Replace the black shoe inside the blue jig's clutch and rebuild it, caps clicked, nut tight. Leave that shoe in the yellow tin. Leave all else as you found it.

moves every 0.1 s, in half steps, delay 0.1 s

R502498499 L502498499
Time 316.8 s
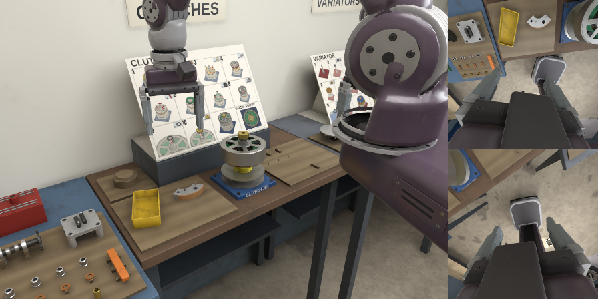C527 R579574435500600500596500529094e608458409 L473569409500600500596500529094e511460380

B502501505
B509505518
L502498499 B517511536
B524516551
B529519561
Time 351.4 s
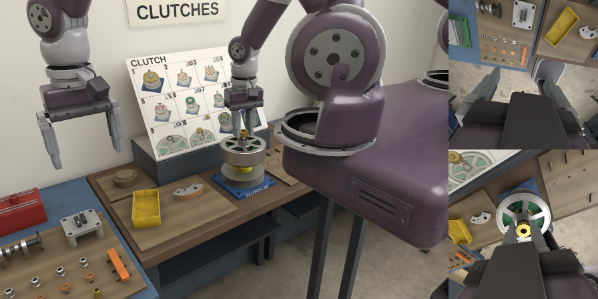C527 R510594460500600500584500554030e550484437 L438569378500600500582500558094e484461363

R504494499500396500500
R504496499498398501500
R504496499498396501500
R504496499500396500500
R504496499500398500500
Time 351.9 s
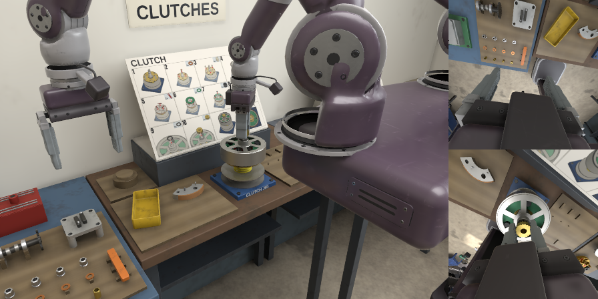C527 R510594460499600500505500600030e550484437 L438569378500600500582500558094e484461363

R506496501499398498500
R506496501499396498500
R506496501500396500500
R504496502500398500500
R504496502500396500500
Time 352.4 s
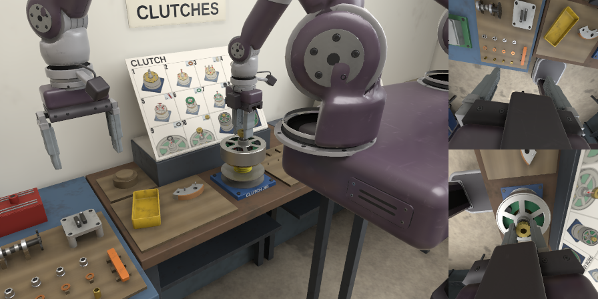C527 R510594459500600500421500562030e550484437 L438569378500600500582500558094e484461364

R504496502500396500500
R504496502500398500500
R504496502500398500500
R504496502500398500500
R502496503500398500500
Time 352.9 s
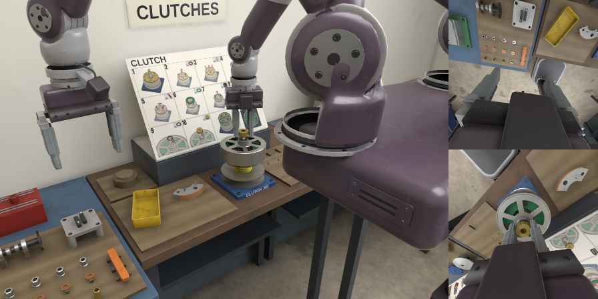C527 R510594459500600500402500480030e550484437 L438569378500600500582500558094e484461364

R502496503500404500500
R503492500500440500500
R503490500500478500500
R503492500
hold
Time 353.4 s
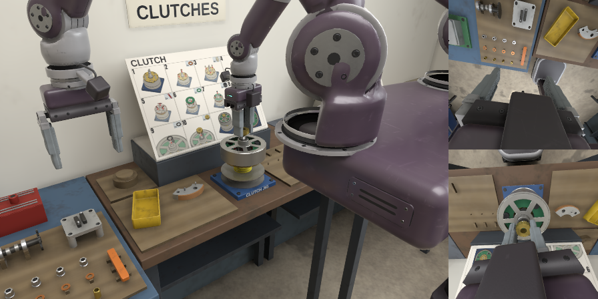C527 R510592460501600500427501431029e550484437 L439569378500600500582500558094e484461364

hold
R504486499
R506474501500504500500
R510470503500514500500
R515476506500526500500
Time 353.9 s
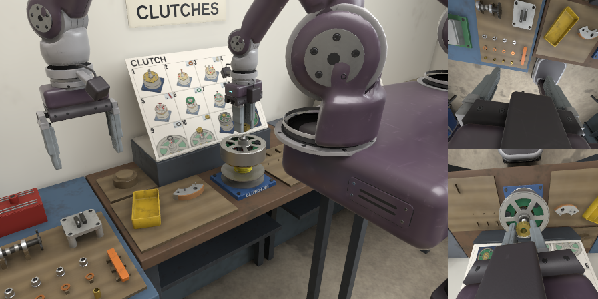C527 R511589460501600500425501433029e551482437 L438569378500600500582500558094e484461364

R527492512500546500500
R539508518500564500500
R547518522500578500500
R548520524501586502500
R551520524502588499500
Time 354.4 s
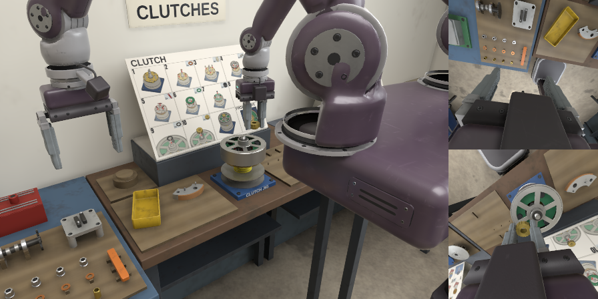C527 R519590464500600499402500482029e555479439 L439569378500600500582500558094e484461364

R551520524502588499500
R548522524502588499500
R548526521502590499500
R544530519500588500500
R543534520500588500500
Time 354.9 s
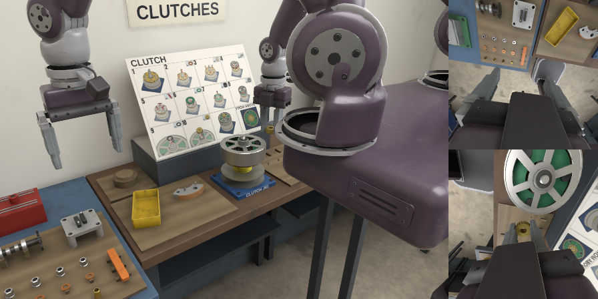C527 R532597471500600499420500561029e560481445 L439569378500600500582500558094e484461363

R540536520502588499500
R540538520502590499500
R540538517502590499500
R539538518500590500500
R539538518500588500500
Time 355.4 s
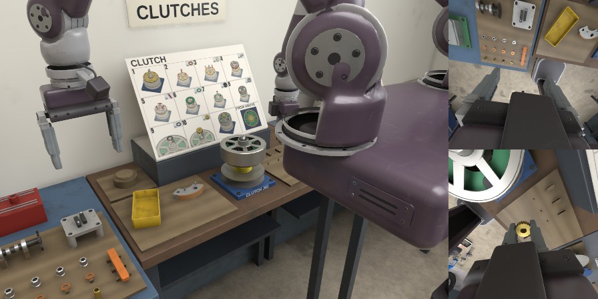C527 R543609477500600499500501600029e564489454 L439569378500600500582500558094e484461363

R540538517502588499500
R540538517502588499500
R537536520503584500500
R532534516503574500500
R526530511500558500500
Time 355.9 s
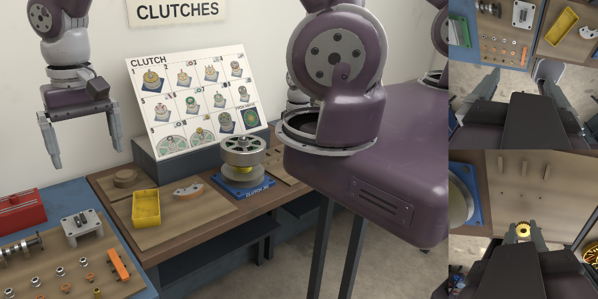C527 R552618481500600500565500576029e567496459 L439569378500600500582500558094e484461363

R518534507500538500500
R511540502500518500500
R506534501
R503522500
R502514499
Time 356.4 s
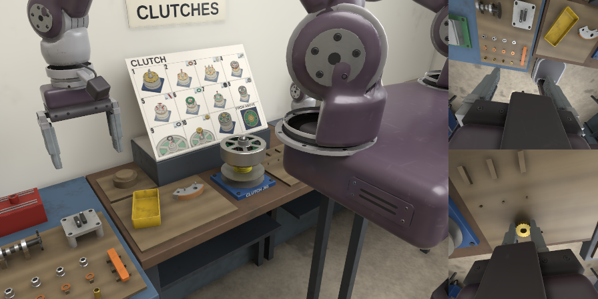C527 R555628483500600500581500558029e569506463 L439569378500600500582500558094e484461363

R502510499
R502504499
hold
hold
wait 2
R502498499500500500515
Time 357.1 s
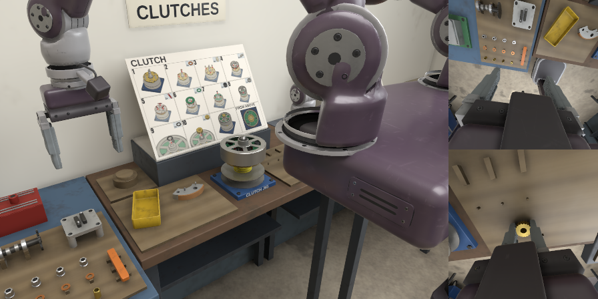C527 R555630483500600500581500558029e568507463 L439569378500600500582500558094e484461364

hold
R502496499
hold
R502486499
R500472500
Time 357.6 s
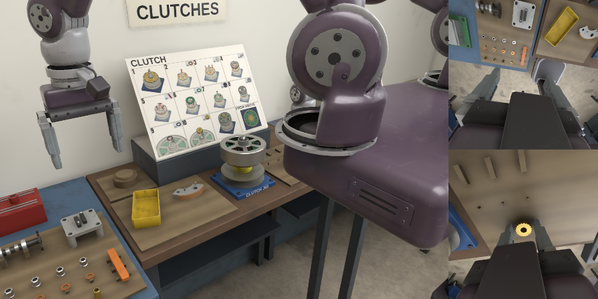C527 R555629482500600500581500558044e568506463 L439569378500600500582500558094e484461363

R494454495
R484442489
R467430482
R451422474
R442418469
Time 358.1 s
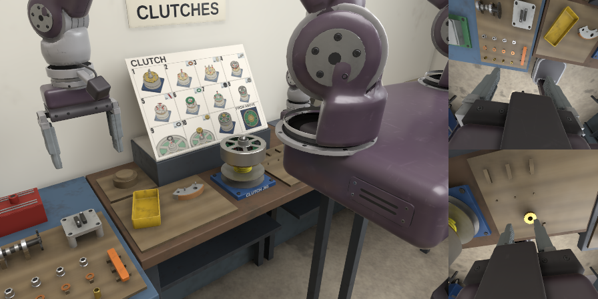C527 R550615480500600500581500558044e567495459 L439569378500600500582500558094e484461363

R439418466
R434424465
R427434460
R418446457
R414456455
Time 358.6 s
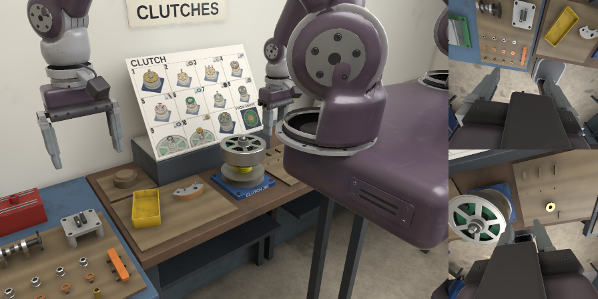C527 R529594469500600501581500558044e560480444 L439569378500600500582500558094e484461364

R419468455
R426478461
R446496471
R464514479
R482530489
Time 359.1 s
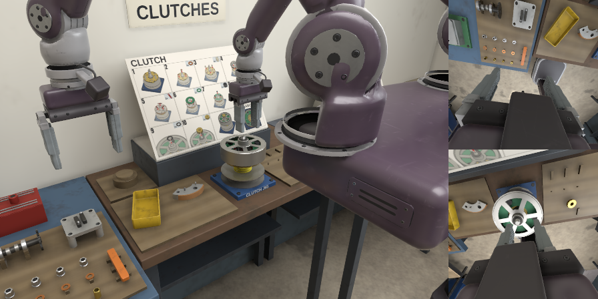C527 R512590461500600500581500558044e553481437 L438569378500600500582500558094e484461364

R494540495
R499536498
R502526499
R503512500
hold
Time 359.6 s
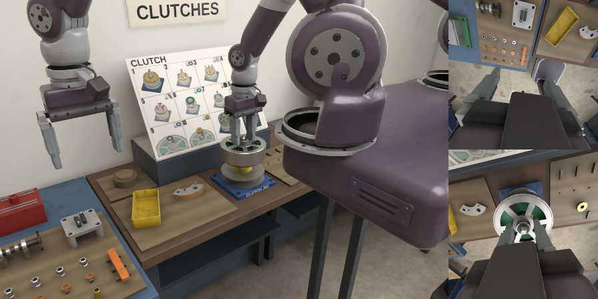C527 R510599460500600500581500558044e549488438 L438569378500600500582500558094e484461364

hold
R504498499500500500460
R504498499500500500460
R502498499500500500468
hold
hold
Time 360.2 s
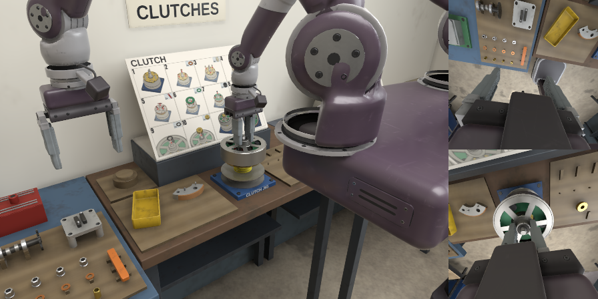C527 R510599460500600500581500558030e549488438 L439569378500600500582500558094e484461364

hold
R503488500
R503478500
R503468500
R503464500
R502458499
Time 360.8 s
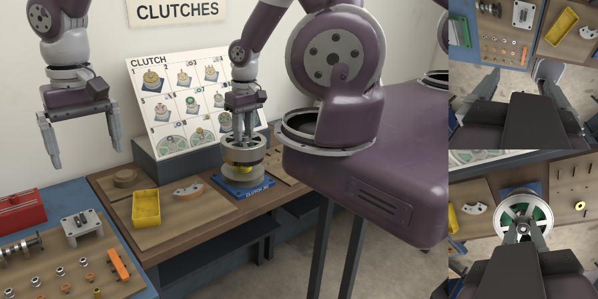C527 R510594460500600500581500558030e550484437 L438569378500600500582500558094e484461363

R502460499
R502462499
R503464500
R504464502
R507464502
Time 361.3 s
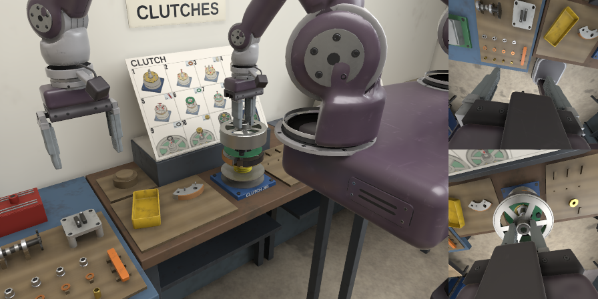C527 R510586460500600500581500558030e552479436 L438569378500600500582500558094e484461363

R511466504
R516468511
R528472521
R543476530
R553484538
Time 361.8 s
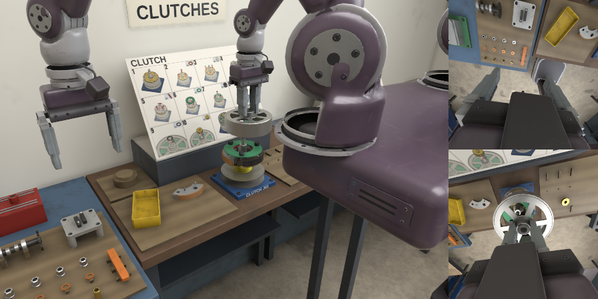C527 R515578463500600500581501558030e557474436 L438569378500600500582500558094e484461364

R561494542
R561502542
R560506540
R558514541
R557524540
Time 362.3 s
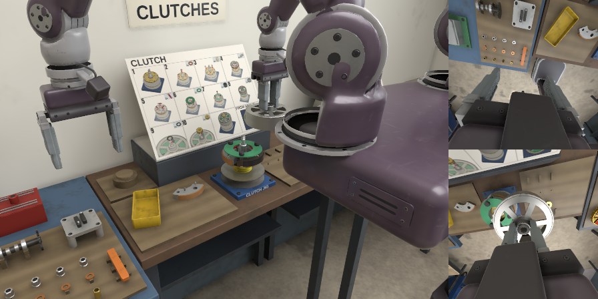C527 R532580475499600500581501558030e566471444 L439569378500600500582500558094e484461363

R553530538
R552534536
R552536536
R551536534
R551536534
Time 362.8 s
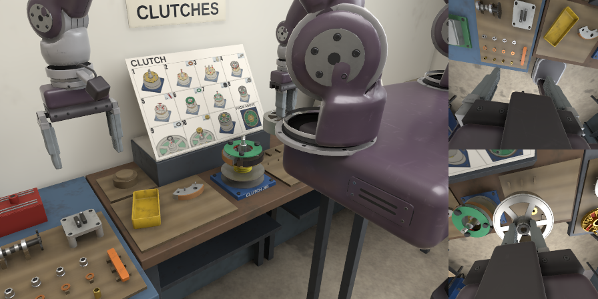C527 R544589484500600500581500558030e570476451 L439569378500600500582500558094e484461363

R551538534
R551538534
R549538536
R549538536
R549538536
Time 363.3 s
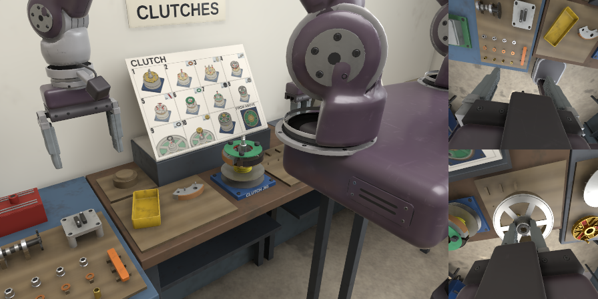C527 R559601495500600500581500558030e577486462 L439569378500600500582500558094e484461363

R548536534
R546536531
R535534524
R524532515
R512530506
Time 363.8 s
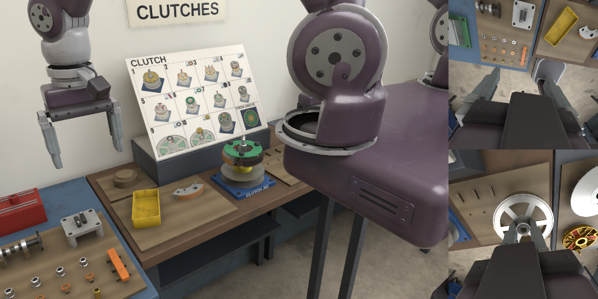C527 R569611502500600500581500558030e582494469 L439569379500600500582500558094e484461363

R504528502
R502524499
R502518499
R502512496
R502506499
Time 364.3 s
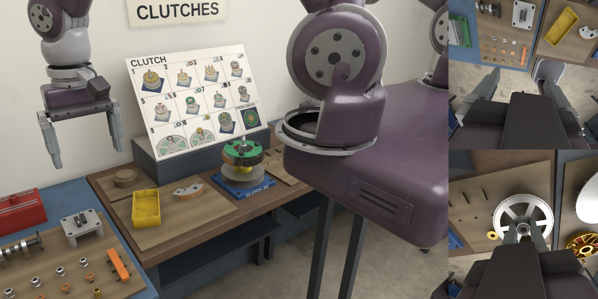C527 R569619503500600500581500558030e582501471 L439569379500600500582500558094e484461363

hold
hold
hold
R502500499501500502514
R502498499
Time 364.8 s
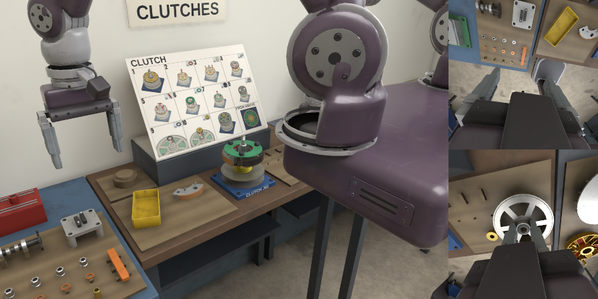C527 R569620503500600500581500558043e582502471 L439569378500600500582500558094e484461363

R502496499
R502494499
R502488499
R500476497
R494462492
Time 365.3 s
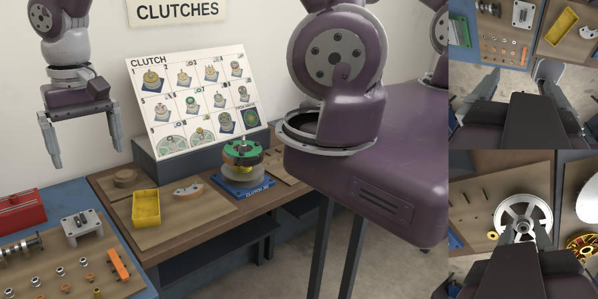C527 R569618503499600500581500558044e582501471 L439569378500600500582500558094e484461363

R484456485500500500484
R466458471
R448464457
R435466446
R430466440
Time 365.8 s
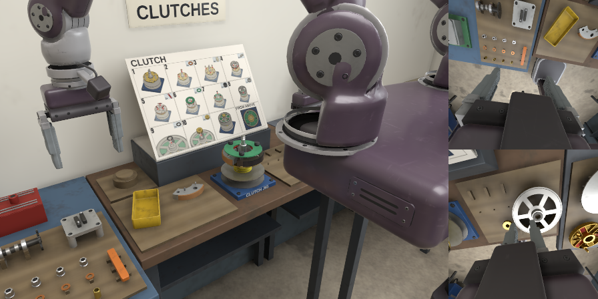C527 R560608496500600501581500558028e578491465 L439569378500600500582500558094e484461363

R429466438
R426466438
R426466438
R426464438
R427464440
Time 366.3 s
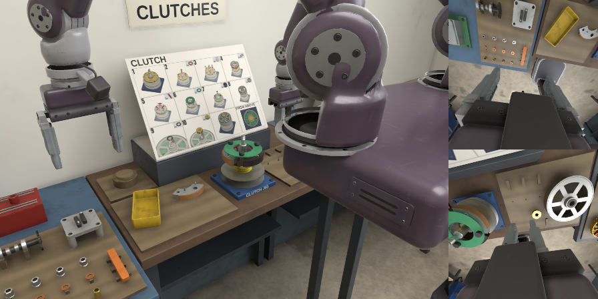C527 R540599480500600501581500558028e566483453 L439569378500600500582500558094e484461364

R430466440
R436470445
R446478455
R460490467
R476502478
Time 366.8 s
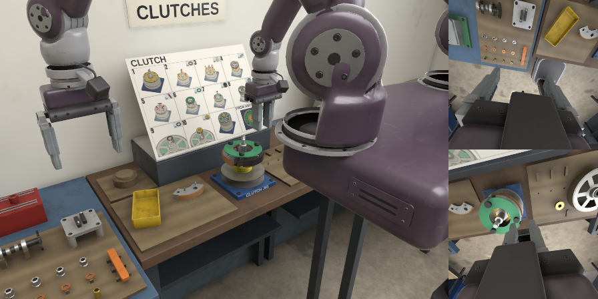C527 R522591466500600501581500558028e557479441 L438569378500600500582500558094e484461364

R489512488
R499516496
R504512499
R503502500
hold
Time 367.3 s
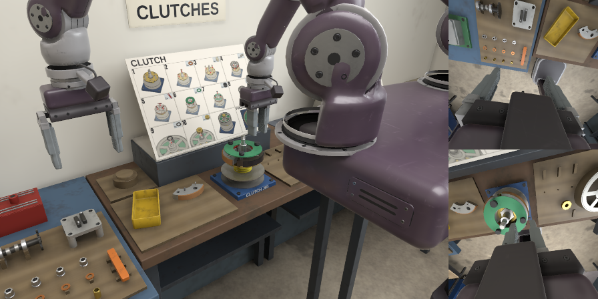C527 R520594464499600500581500558028e555482441 L439569378500600500582500558094e484461364

hold
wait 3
R502508499
R502518499
R503530498
R503536498
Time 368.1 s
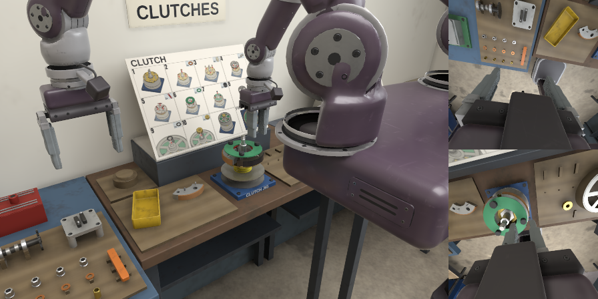C527 R520597464499600500581500558028e554484441 L439569378500600500582500558094e484461363

R503530498
R502518499
R502508499
hold
hold
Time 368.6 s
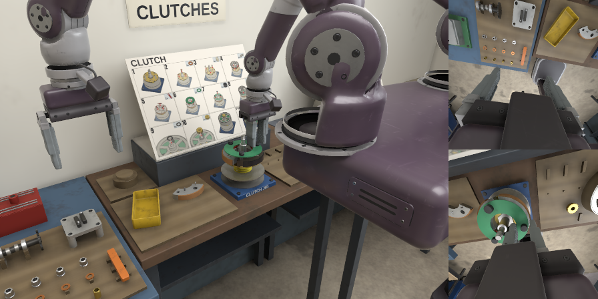C527 R520603464499600500581500558028e553488442 L439569378500600500582500558094e484461363

R504498499500500500472
hold
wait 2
R502498499
R502494499
R502488499
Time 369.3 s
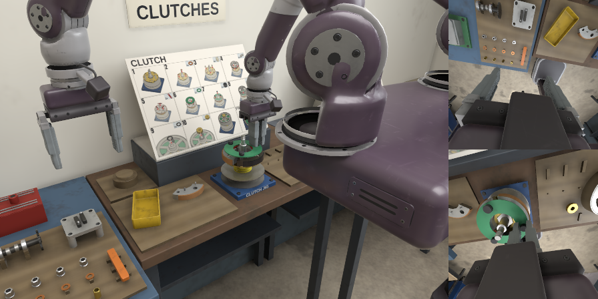C527 R520603464500600500581500558014e553488442 L439569378500600500582500558094e484461363

hold
hold
hold
R502476499
R502464499
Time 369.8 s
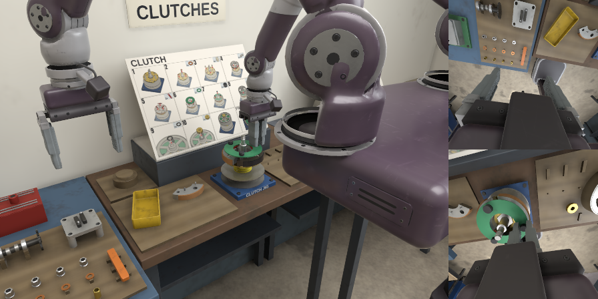C527 R520603464500600500581500558014e553488442 L438569378500600500582500558094e484461363

R507460500
R514468502
R528482504
R547502502
R567528502
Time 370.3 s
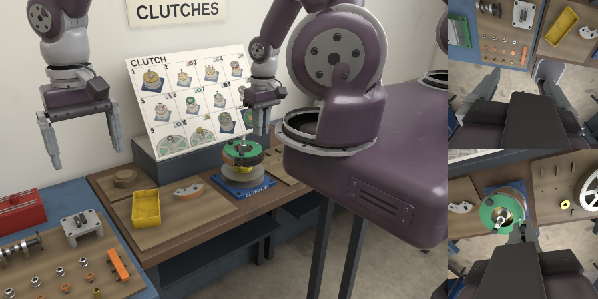C527 R524595464499600500581501558014e556481441 L438569378500600500582500558094e484461364

R580548503
R580566503
R572578503
R565582504
R557576502
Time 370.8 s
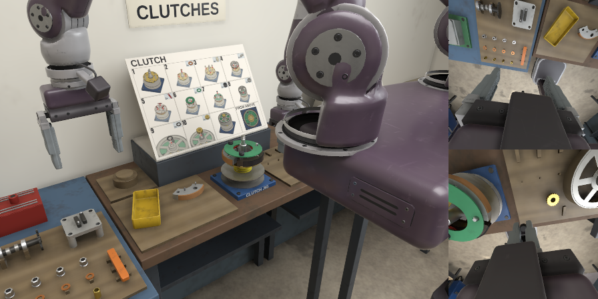C527 R543612465500600500581501558014e561488448 L439569378500600500582500558094e484461364

R543566500
R526556501
R513546500
R504534499
R502520499
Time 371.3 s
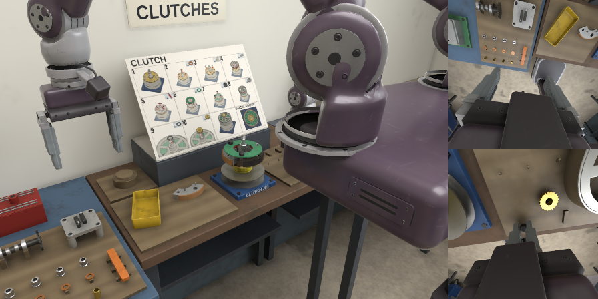C527 R551628466500600500581500558014e562502454 L439569378500600500582500558094e484461363

R502512499
hold
hold
hold
R502500499500500500514
hold
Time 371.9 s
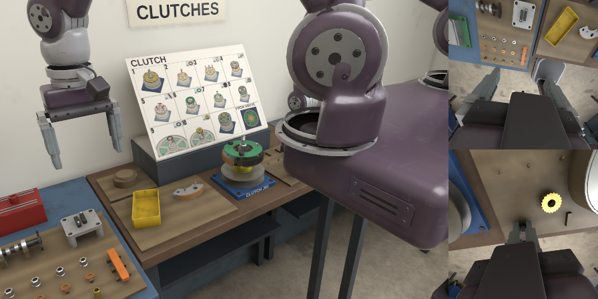C527 R550630466500600500581500558014e561505454 L439569378500600500582500558094e484461364

hold
R503496500
R503484500
R502472499
R496456498
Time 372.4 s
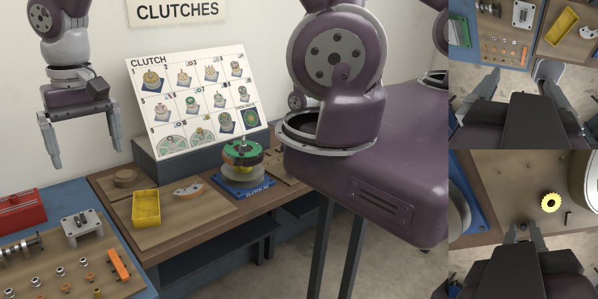C527 R550629466500600500581500558028e561504454 L439569378500600500582500558094e484461363

R487440500
R471426502
R456418501
R446414501
R438414501
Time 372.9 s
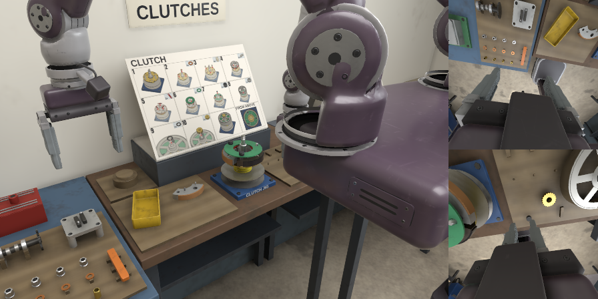C527 R543610466499600501581500558028e561486448 L439569378500600500582500558094e484461364

R429424498
R419436498
R408452501
R404466502
R406482501
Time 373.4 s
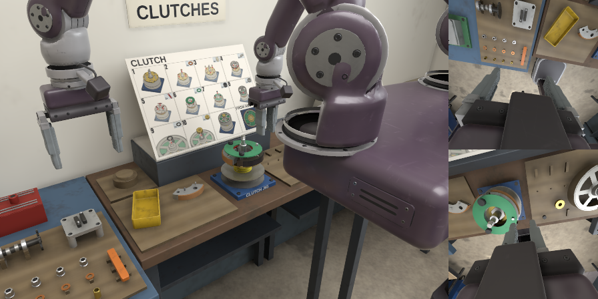C527 R524594466500600501581500558028e557481442 L439569378500600500582500558094e484461364

R412496499
R432514499
R456528501
R476540501
R490544500
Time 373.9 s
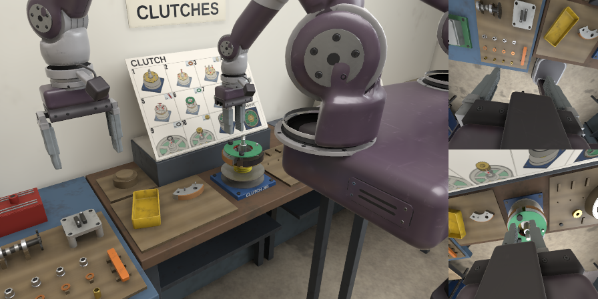C527 R502596466500600500581500558028e547493440 L438569378500600500582500558094e484461364

R497536500
R502526499
R504514499
hold
hold
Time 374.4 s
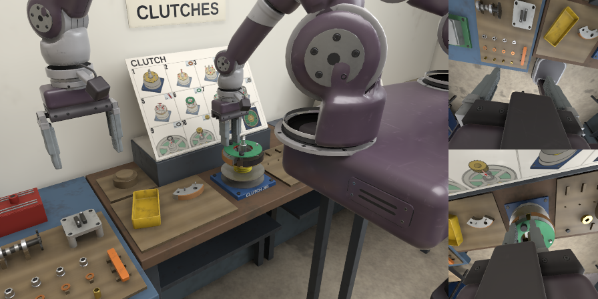C527 R501603466500600500581500558028e545498441 L439569378500600500582500558094e484461363

R503498500500500500472
hold
hold
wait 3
R502486499
R502474499
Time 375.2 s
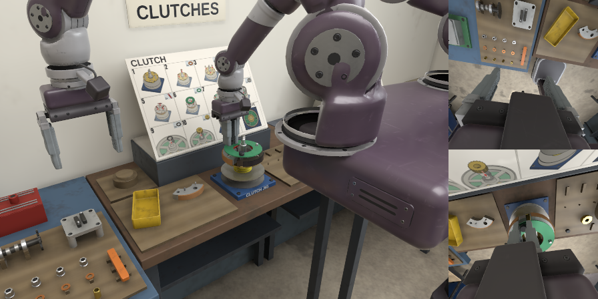C527 R501603467500600500581500558014e545498441 L439569378500600500582500558094e484461363

R503458500
R507446500
R521458502
R534466509
R553478518
